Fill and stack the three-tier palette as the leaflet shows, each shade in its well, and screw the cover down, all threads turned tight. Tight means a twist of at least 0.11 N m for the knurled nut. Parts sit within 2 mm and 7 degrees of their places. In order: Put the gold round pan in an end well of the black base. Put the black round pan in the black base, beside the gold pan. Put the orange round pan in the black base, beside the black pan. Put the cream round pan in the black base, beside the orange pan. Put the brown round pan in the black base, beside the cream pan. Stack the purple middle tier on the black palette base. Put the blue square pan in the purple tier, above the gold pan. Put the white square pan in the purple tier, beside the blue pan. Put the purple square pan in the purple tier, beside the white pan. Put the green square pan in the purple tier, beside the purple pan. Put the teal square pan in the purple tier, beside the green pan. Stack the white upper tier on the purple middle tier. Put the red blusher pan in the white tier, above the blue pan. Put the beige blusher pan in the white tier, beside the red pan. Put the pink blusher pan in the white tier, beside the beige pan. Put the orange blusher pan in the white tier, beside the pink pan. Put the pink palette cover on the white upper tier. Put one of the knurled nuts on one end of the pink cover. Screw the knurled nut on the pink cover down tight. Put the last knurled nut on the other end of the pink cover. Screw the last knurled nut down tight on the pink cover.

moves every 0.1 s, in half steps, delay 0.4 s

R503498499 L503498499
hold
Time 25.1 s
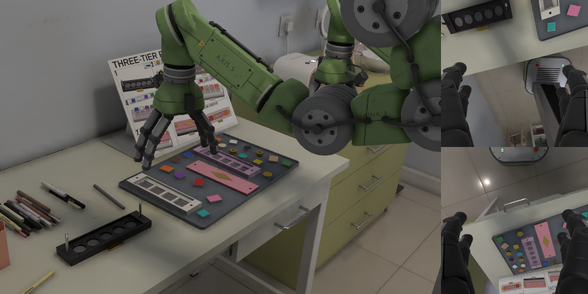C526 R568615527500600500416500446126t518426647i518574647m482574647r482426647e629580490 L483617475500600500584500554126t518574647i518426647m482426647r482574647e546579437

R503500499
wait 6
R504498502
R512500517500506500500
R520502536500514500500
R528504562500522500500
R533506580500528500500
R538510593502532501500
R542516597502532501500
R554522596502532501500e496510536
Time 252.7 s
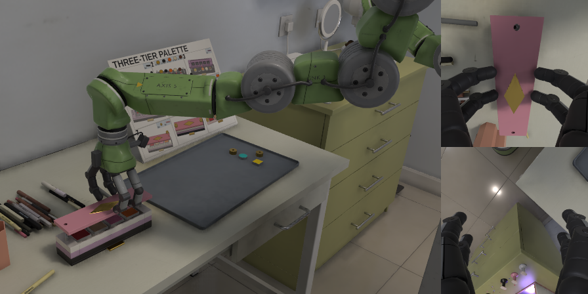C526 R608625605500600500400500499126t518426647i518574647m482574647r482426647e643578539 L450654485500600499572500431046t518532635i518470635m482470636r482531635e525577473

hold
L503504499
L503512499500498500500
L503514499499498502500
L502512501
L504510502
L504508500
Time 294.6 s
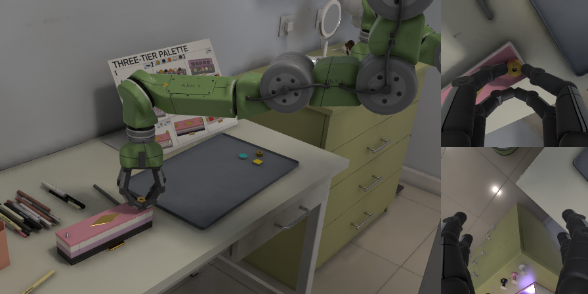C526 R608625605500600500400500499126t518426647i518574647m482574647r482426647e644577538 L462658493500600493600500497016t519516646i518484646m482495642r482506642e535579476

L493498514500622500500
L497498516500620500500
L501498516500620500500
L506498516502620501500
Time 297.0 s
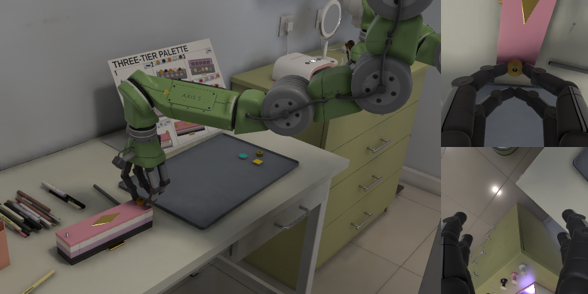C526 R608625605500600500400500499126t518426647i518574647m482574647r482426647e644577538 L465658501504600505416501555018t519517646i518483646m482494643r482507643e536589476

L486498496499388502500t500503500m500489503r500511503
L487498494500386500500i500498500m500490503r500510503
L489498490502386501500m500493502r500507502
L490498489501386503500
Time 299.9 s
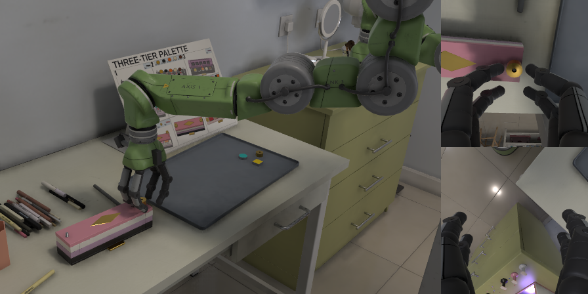C526 R608625605500600500400500499126t518426647i518574647m482574647r482426647e644577538 L466658495505600495566500575026t519521646i518479647m482479646r482521646e535578476

L499498497500522500500t500490496i500517493m500514494r500486495
L497498496500536500500t500482492i500527487m500522488r500477489
L495498496500558500500t500480491i500529485m500523488r500477488
L492496494502576501500t500479491i500530485
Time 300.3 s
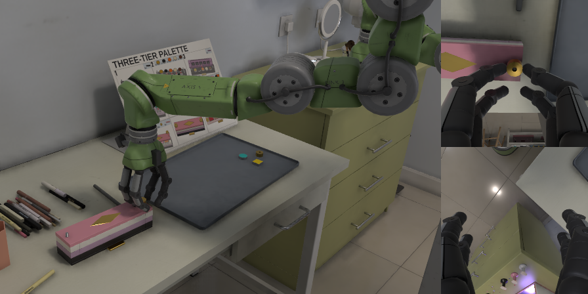C526 R608625605500600500400500499126t518426647i518574647m482574647r482426647e644577538 L466658494505600495570500571019t519517647i518482647m482485646r482516646e535578476

L489496495502592501500r500483491
L488496497500602500500
L487496500499608502500
L488496503500608500500
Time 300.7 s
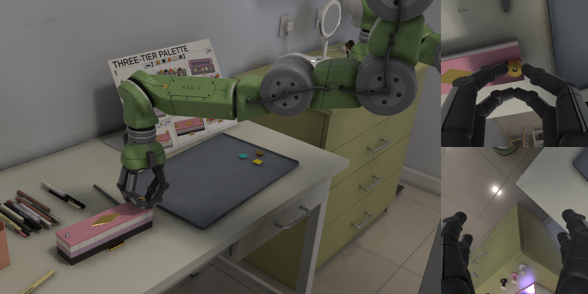C526 R608625605500600500400500499126t518426647i518574647m482574647r482426647e644577538 L464658493503600494588500547015t519516646i518484646m482495642r482506642e535579476

L488496506500608500500t499481491i500528486m500515492r500485492
L489496508502608501500t499482492i500527487m500514493r500486493
L492496512502606501500
L494496513500606500500i500526488m500513494
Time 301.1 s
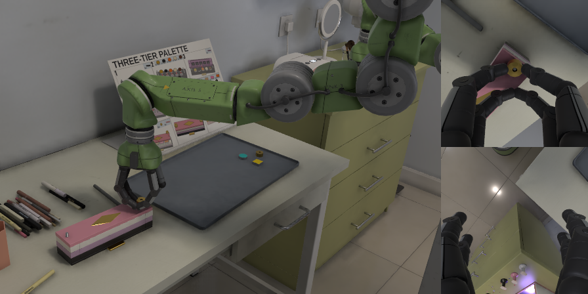C526 R608625605500600500400500499126t518426647i518574647m482574647r482426647e644577538 L461658493498600493597500475015t519515646i518484646m482495642r482506642e535582476

L497496512500594500500t501483492r500487493
L498496510502578501500r500487494
L500496504502546501500
Lt500483493i500525489m500512494r500488494
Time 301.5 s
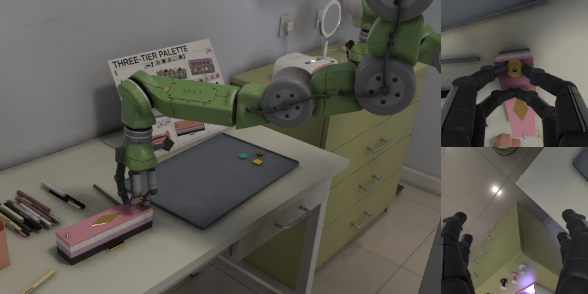C526 R608625605500600500400500499126t518426647i518574647m482574647r482426647e644577538 L458658495494600497544500410015t518516646i518484646m482495642r482506642e536585476

L503496499
L503496499500500500500t499484493i500524489m500511495
Lr500489494
L502496501500504500500t500485494i500523490m500510496r500490495
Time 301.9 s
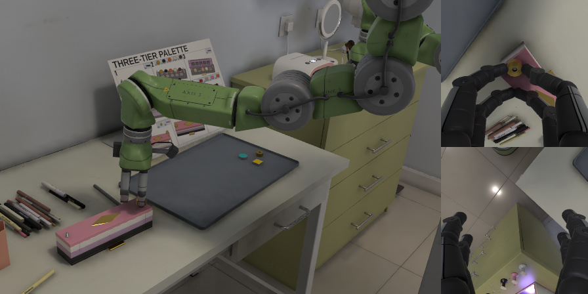C526 R608625605500600500400500499126t518426647i518574647m482574647r482426647e644577538 L458658497493600500508500400016t519516646i518484647m482495642r482506643e536586475

L503496504500524500500t500486494i500522491m500509496
L502496505500546500500r500491496
L504496506500566500500t500486494i500521491m500508496
L505496509500576500500t500487494i500520491r500492496
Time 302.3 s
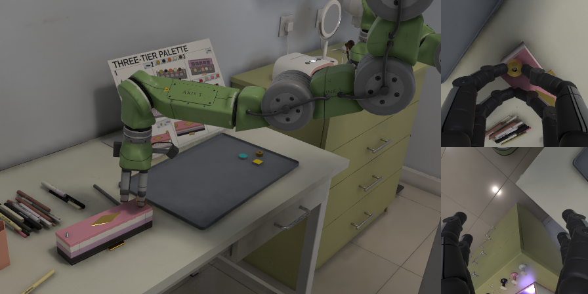C526 R608625605500600500400500499126t518426647i518574647m482574647r482426647e644577538 L458658497493600500508500400016t518516646i518484647m482495642r482506643e536586475

L505498509500582500500t500487495i500520492m500507497
L507498508500584500500t500488495i500519492r500493497
L510498507500584500500
L511498505500582500500
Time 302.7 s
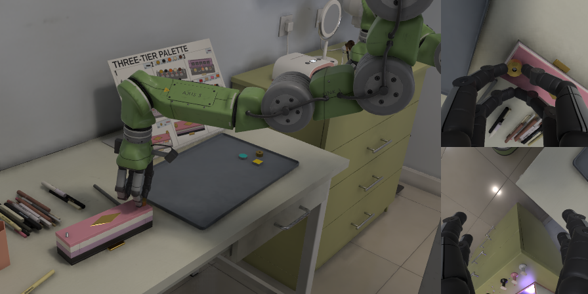C526 R608625605500600500400500499126t518426647i518574647m482574647r482426647e644577538 L458658499494600503465500406016t519516646i518484647m482495643r482506643e536587475

L511498505500582500500
L512498503500582500500m500506497r500493497
L513498502500574500500
L509498500500560500500
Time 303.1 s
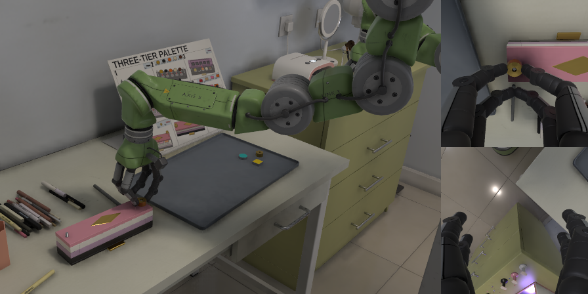C526 R608625605500600500400500499126t518426647i518574647m482574647r482426647e644577538 L460658501496600506418500443016t519516646i518483647m482495643r482507643e536589476

L507498499500536500500
hold
hold
hold
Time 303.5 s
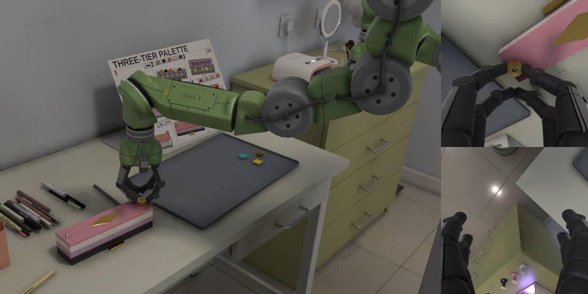C526 R608625605500600500400500499126t518426647i518574647m482574647r482426647e644577538 L462658501500600507400500491016t519516646i518483647m482495643r482507643e536590476

L504498497500512500500
L505498498500526500500
L506498496500540500500
L508498497499548502500
L505498498499534502500
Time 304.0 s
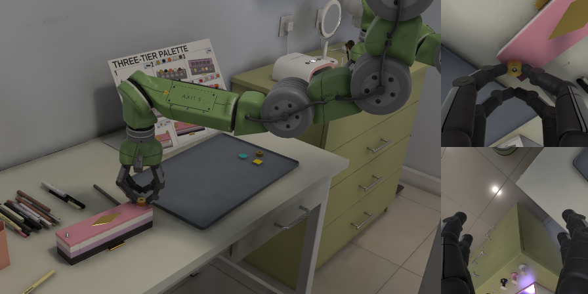C526 R608625605500600500400500499126t518426647i518574647m482574647r482426647e644577538 L462658501500600507400500497016t519516646i518483647m482495643r482507643e536590475

L503498499500514500500
hold
hold
L503498499500510500500
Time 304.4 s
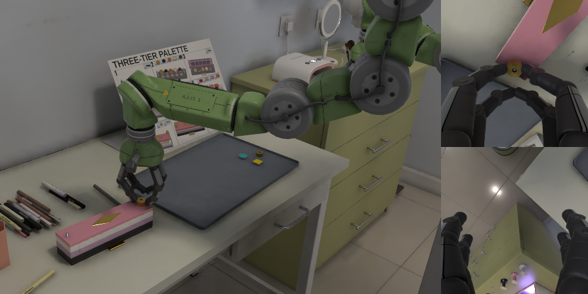C526 R608625605500600500400500499126t518426647i518574647m482574647r482426647e644577538 L463658501502600507402500522017t519516646i518483647m482495643r482507643e536591475

L504498497500520500500
L506498496500532500500
L506498496500538500500
L505498498500526500500
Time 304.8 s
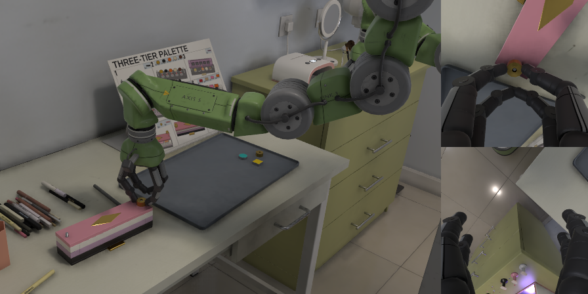C526 R608625605500600500400500499126t518426647i518574647m482574647r482426647e644577538 L463658501502600506404500528017t519516646i518483647m482495643r482507643e536591476

L503498499502510501500t499487495i500521491m500507496r500492496
hold
L504498502
Lt500491496i500515494m500506498r500494497
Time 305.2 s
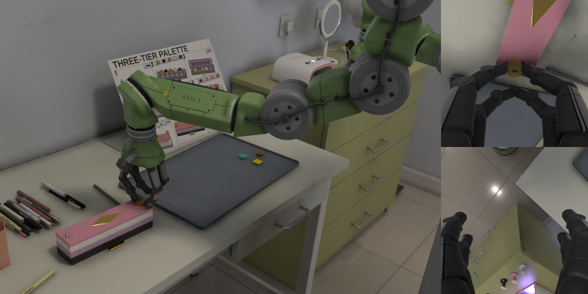C526 R608625605500600500400500499126t518426647i518574647m482574647r482426647e644577538 L464658501504600506413501549016t519516646i518483647m482495643r482507643e536591476

Lt500497499i500505498m500502499r500498499
Lt500501500i500499500m500499500r500501500
Lt500501500i500499500m500499500r500501500
Lt500502500i500499500m500498500r500502500
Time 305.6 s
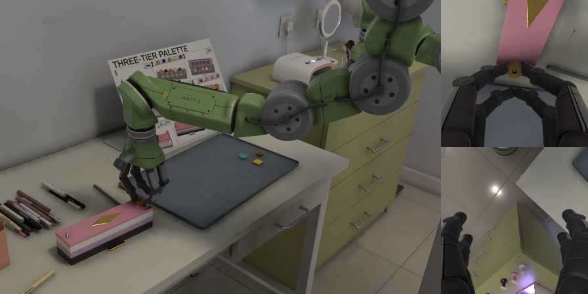C526 R608625605500600500400500499126t518426647i518574647m482574647r482426647e644577538 L464658500504600506413500550017t519516646i518483647m482494643r482507643e536591475

Lt500502500i500498500m500498500r500502500
Lt500505500i500495500m500492501r500508501
Li500495499m500489502r500510502
Lt499502500m500489503r500510503
Li500499500m500492502r500507502
L501496498i500501500m500495502r500505501
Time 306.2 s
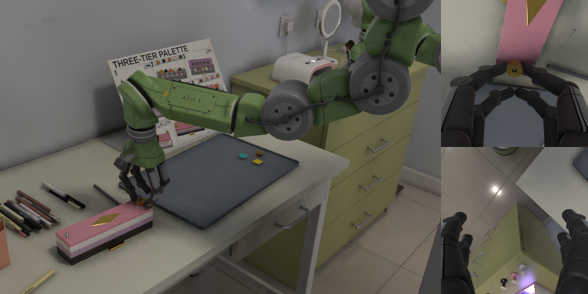C526 R608625605500600500400500499126t518426647i518574647m482574647r482426647e644577538 L464658501504600506414500550022t519519647i518481647m482492643r482509643e536591475

L501478498m500497501
L505458503
L520450523500490500500
L536454546498478499500m500499500e521494512
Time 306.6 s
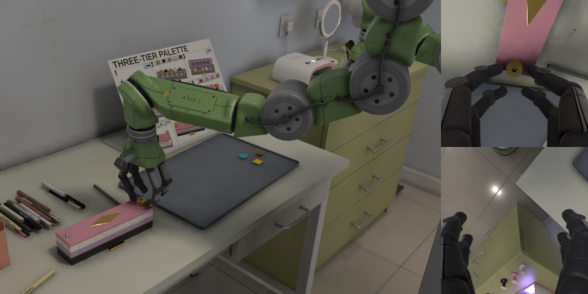C526 R608625605500600500400500499126t518426647i518574647m482574647r482426647e644577538 L464658501504600506414500550030t518522647i518476646m482480646r482520646e536591475

L550472568500470500500
L559490581500464500500
L565500586501462498500
L565502588501462498500
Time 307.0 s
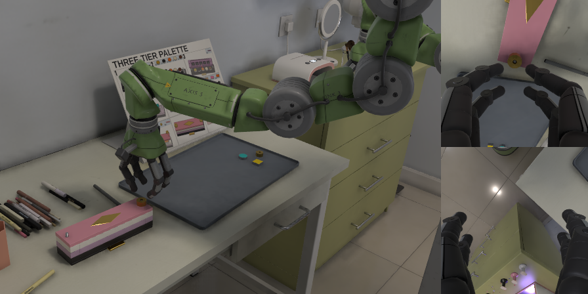C526 R608625605500600500400500499126t518426647i518574647m482574647r482426647e644577538 L466652503503600506412500548029t518522647i518477646m482478646r482522646e538589476

L564502585501462498500
L564502585501462498500
L564502584503462499500
L564502584502462501500
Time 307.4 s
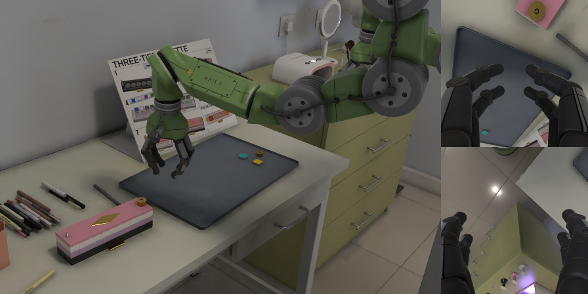C526 R608625605500600500400500499126t518426647i518574647m482574647r482426647e644577538 L479648521501600506402500522029t518522647i518477646m482478647r482522646e546589480

L564502584500460500500
L564502585501460498500
L563502583503462499500
L564502581503462499500
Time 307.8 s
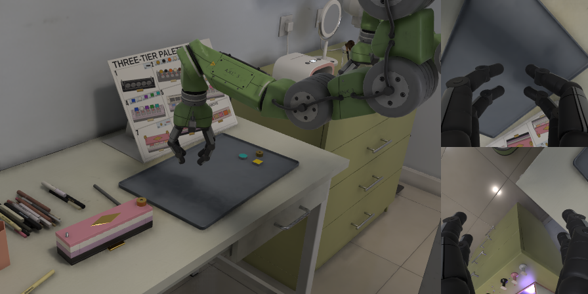C526 R608625605500600500400500499126t518426647i518574647m482574647r482426647e644577538 L490649536500600506400500498029t518522647i518477646m482477647r482522646e550589483

L564500581503462499500
L565500582503462499500
L564502581500462500500
L564502581500462500500
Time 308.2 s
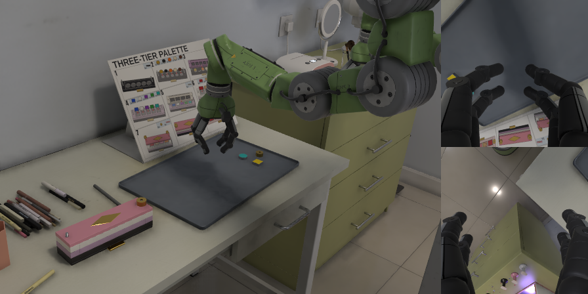C526 R608625605500600500400500499126t518426647i518574647m482574647r482426647e644577538 L504650554498600506405500470029t518522647i518477646m482477647r482522646e553587490

L564502581503462499500
L563504576503462499500
L558508569503468499500
L548516558502476501500
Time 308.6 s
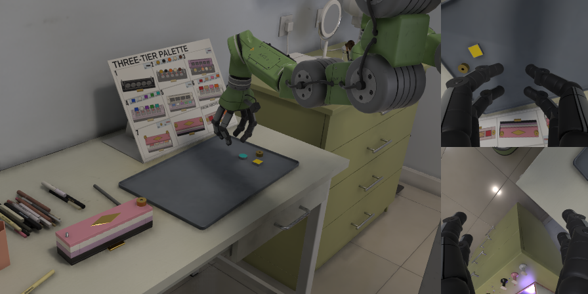C526 R608625605500600500400500499126t518426647i518574647m482574647r482426647e644577538 L517650572496600505417499445029t518522647i518477646m482477647r482522646e555584500

L531526537502486501500
L516530517
L505520503
hold
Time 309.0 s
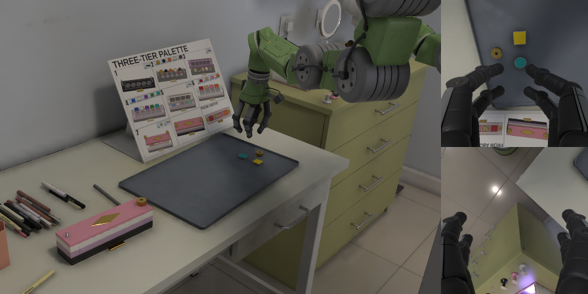C526 R608625606500600500400500499126t518426647i518574647m482574647r482426647e644577538 L530652588495600504434499425029t518522647i518477646m482477647r482522646e557579513

hold
hold
hold
hold
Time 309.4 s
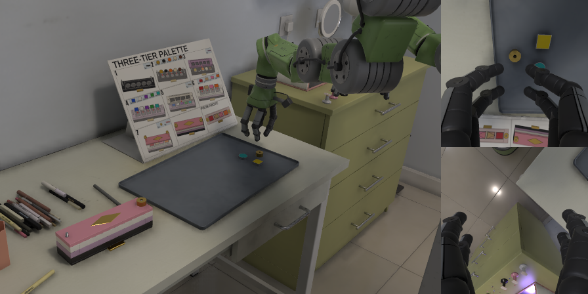C526 R608625606500600500400500499126t518426647i518574647m482574647r482426647e644577538 L534657594494600504439499421029t518522647i518477646m482477647r482522646e558579518

L499500497
L498500495
hold
hold
hold
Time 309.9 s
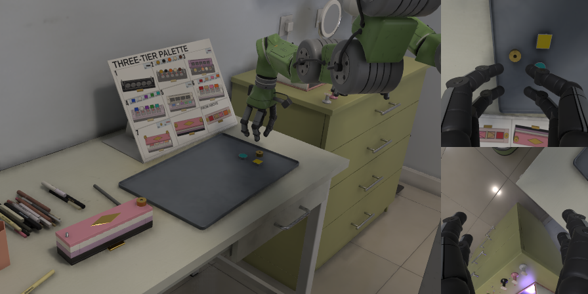C526 R608625606500600500400500499126t518426647i518574647m482574647r482426647e644577538 L534657594494600504439500421029t518522647i518477646m482477647r482522646e558579518

L500514500t500499500e495488511
L500530500i500501500m500501500r500499500
L500540500
L501542498501500498500
L499536497
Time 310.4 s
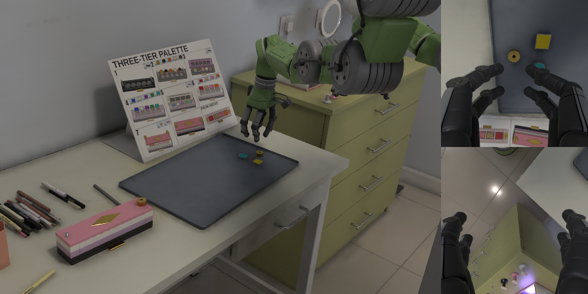C526 R608625605500600500400500499126t518426647i518574647m482574647r482426647e644577538 L534657593494600504439500421029t518522647i518477646m482477647r482522646e558579517

L499528497500498500500
L499520497
L501514498
L501508498
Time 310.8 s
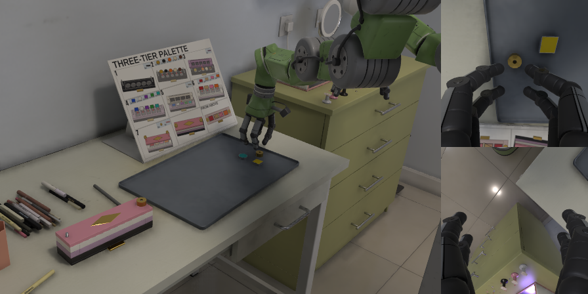C526 R608625606500600500400500499126t518426647i518574647m482574647r482426647e644577538 L534665594495600504439500421027t518521647i518478646m482478646r482522646e557579520

hold
hold
hold
Lt500495500i500504500m500505500r500496500
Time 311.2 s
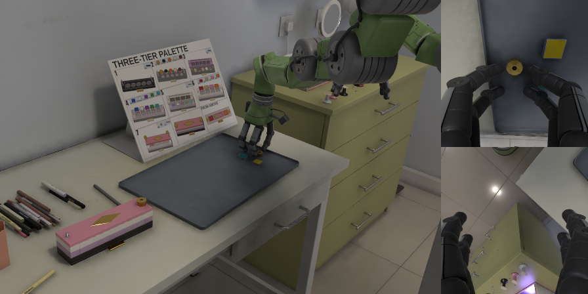C526 R608625606500600500400500499126t518426647i518574647m482574647r482426647e644577538 L534670594495600504439500421027t518521647i518478646m482478646r482521646e556579522

hold
Lt500495500i500504500m500505500r500496500
Lt500499500i500501500m500504500r500496500
Lt500497499i500504499m500503499r500498499
Lt500494497i500509497m500507497r500494497
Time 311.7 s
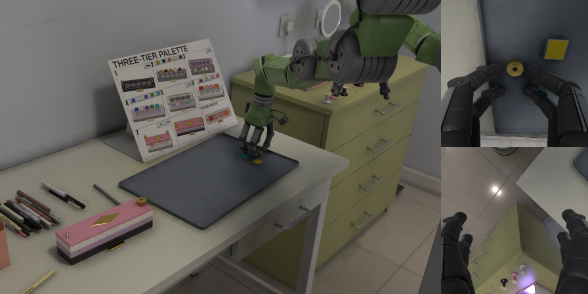C526 R608625605500600500400500499126t518426647i518574647m482574647r482426647e644577538 L534671594495600504439500421023t518519647i518480646m482480647r482520646e556579522

Lt500492497i500511496m500508497r500493497
Lr500493498
L499486497
L499466497r500498500
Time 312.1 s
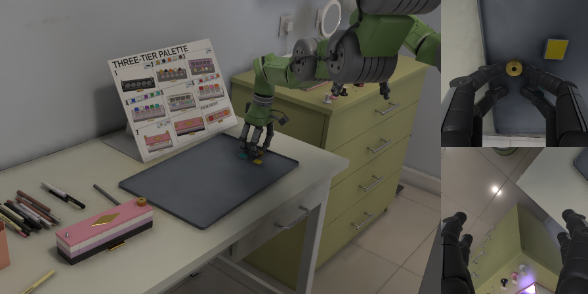C526 R608625605500600500400500499126t518426647i518574647m482574647r482426647e644577538 L534671594495600504439500421019t518516647i518481646m482486645r482515645e556579522

L498444495500498500500
L494424488500492500500
L477424469500482500500
L454444443500470500500
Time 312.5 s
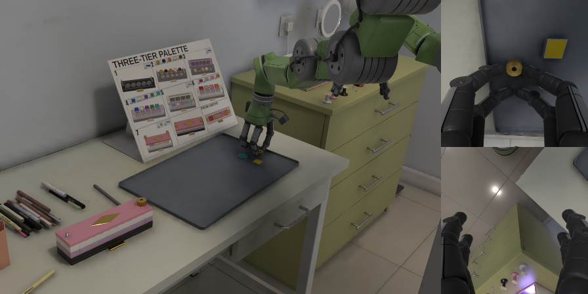C526 R608625606500600500400500499126t518426647i518574647m482574647r482426647e644577538 L534669594495600504439500421018t518516646i518482646m482492644r482508643e556579522

L436468421498464499500
L428482413498460499500
L427488410498460499500
L428490409498460499500
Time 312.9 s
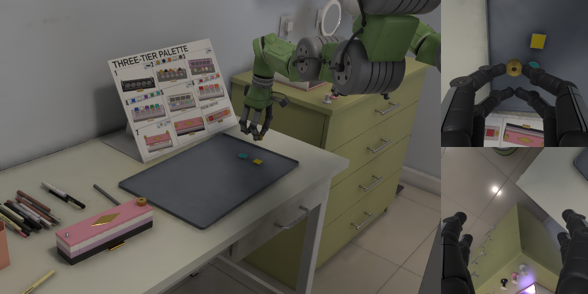C526 R608625606500600500400500499126t518426647i518574647m482574647r482426647e644577538 L531655590494600504447500415018t518516646i518482646m482492643r482508643e557577516

L428488409497460501500
L432488410499460502500
L432488410500460500500
L432490410500460500500
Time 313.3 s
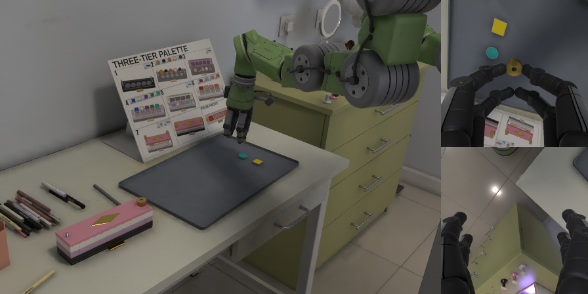C526 R608625605500600500400500499126t518426647i518574647m482574647r482426647e644577538 L514651570494600502476500403018t518516646i518482646m482492643r482508643e553578501

L432490410497460501500
L432490410497460501500
L431488412497460501500
L433488413499460502500
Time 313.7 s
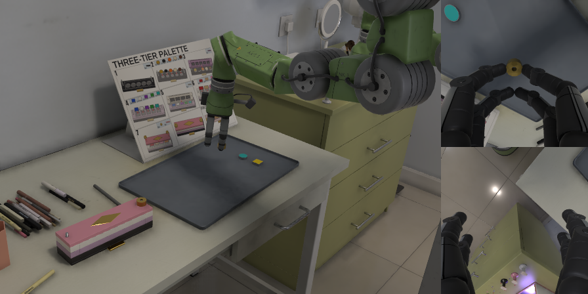C526 R608625605500600500400500499126t518426647i518574647m482574647r482426647e644577538 L499648551494600501504501400018t518516646i518482646m482492643r482508643e551578491

L435488412499460502500
L435488412497460501500
L435486414498462499500
L435488414500462500500
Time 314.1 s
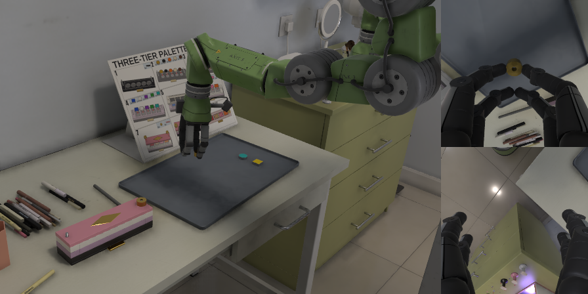C526 R608625605500600500400500499126t518426647i518574647m482574647r482426647e644577538 L485646533494600498533500406018t518516646i518482646m482492643r482508643e548577485

L435488412499460502500
L437488413499460502500
L436486415499460502500
L436486415499462502500
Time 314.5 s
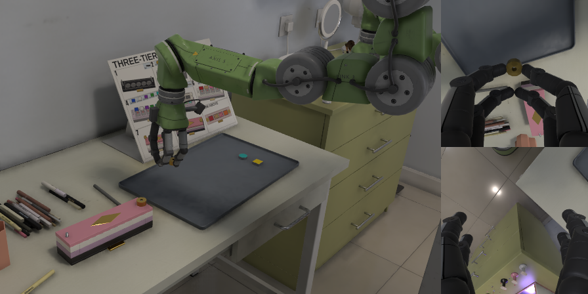C526 R608625605500600500400500499126t518426647i518574647m482574647r482426647e644577538 L471644515495600496558500419018t518516646i518482646m482492643r482508643e542575481

L436486415497462501500
L438488415497460501500
Re499498502 L438486415499460502500e445496476
Re499496502 L438486415499460502500e444500474
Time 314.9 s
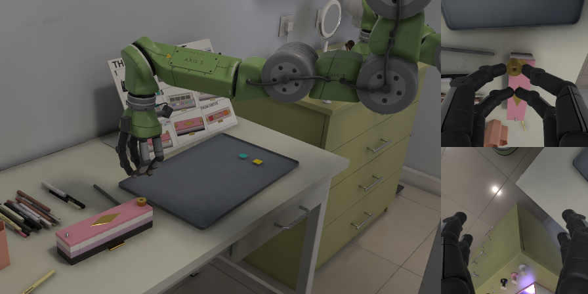C526 R608625605500600500400500499126t518426647i518574647m482574647r482426647e644577538 L457642497496600495579500439018t518516646i518482646m482492643r482508643e533572477

Re499496502 L438486415499462502500e440496472
Re499494502 L437486417499462502500e437484470
L444494423499464502500e439478471
Re499502502 L448504431498470504500e445486472
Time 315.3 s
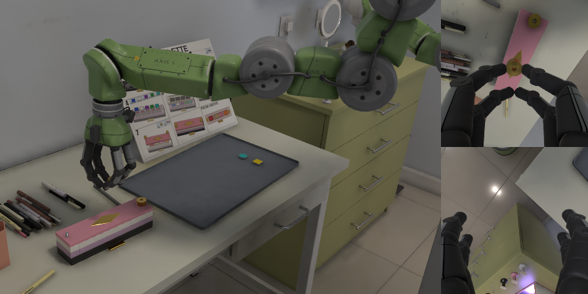C526 R608625605500600500400500499126t518426647i518574647m482574647r482426647e644576538 L445640481498600494592499460018t518516646i518482646m482492643r482508643e524570474

Re499498502 L463518452498482504500e459500479
L481526475e476504489
L494526493e490506498
L502514501499500502500e497508501
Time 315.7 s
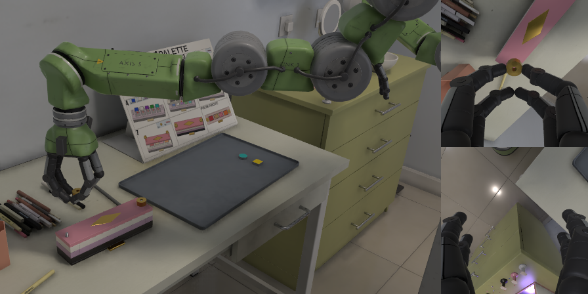C526 R608625605500600500400500499126t518426647i518574647m482574647r482426647e644576538 L432639464500600493599499486018t518516646i518482646m482492643r482508643e510567467

hold
hold
hold
L503498499
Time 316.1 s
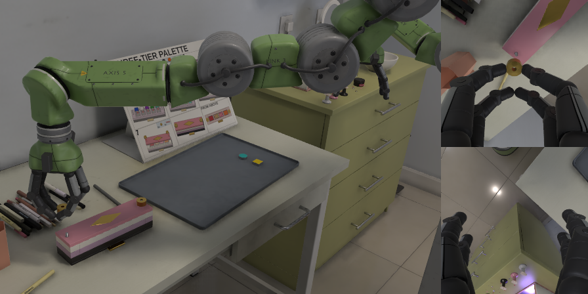C526 R608625605500600500400500499126t518426647i518574647m482574647r482426647e644576538 L428644459500600493600499492018t518516646i518482646m482492643r482508643e504567464

hold
L504496500
hold
hold
hold
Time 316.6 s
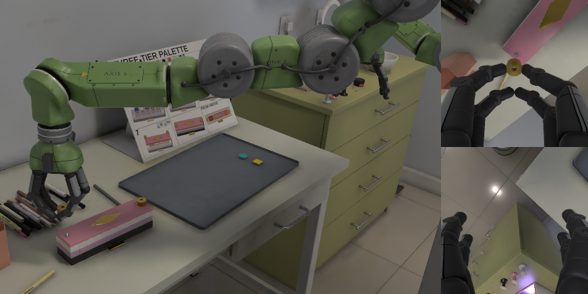C526 R608625605500600500400500499126t518426647i518574647m482574647r482426647e644576538 L428644459500600493600500492018t518516646i518482646m482492643r482508643e504568464

L506514501e498492499
L507530499
L508538497
L506540496502500501500
L505534498
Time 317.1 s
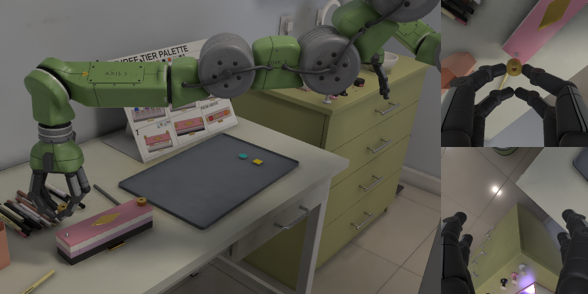C526 R608625605500600500400500499126t518426647i518574647m482574647r482426647e644576538 L428644459499600493600500492018t518516646i518482646m482492643r482508643e504567464

L505528498
L504520500
L504514500
hold
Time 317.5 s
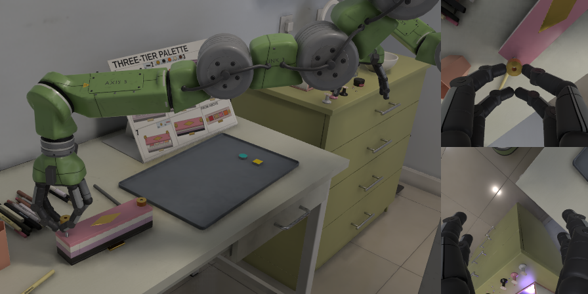C526 R608625605500600500400500499126t518426647i518574647m482574647r482426647e644576538 L429653459500600493600499492018t518516646i518482646m482492643r482508643e503569464

hold
hold
L500502500500516500500t500491497i500512497m500503499r500498499
L497502501500536500500t500487495i500518493m500509496r500492496e504512502
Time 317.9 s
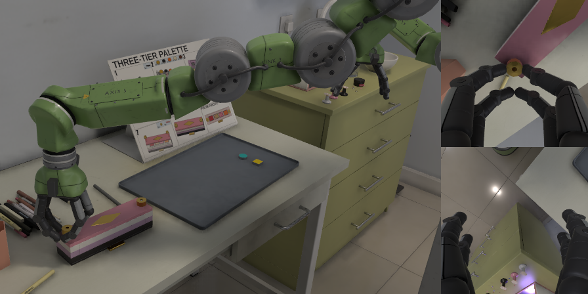C526 R608625605500600500400500499126t518426647i518574647m482574647r482426647e644576538 L429657459500600493600500492017t518516646i518482646m482492643r482508643e503569464

L495502502500564500500t500486495i500519493r500491496
L493500506500586500500t500485495i500521492m500509496r500491496
L490494506499598502500
L493494510499600502500t500487495i500518493m500507497r500493497
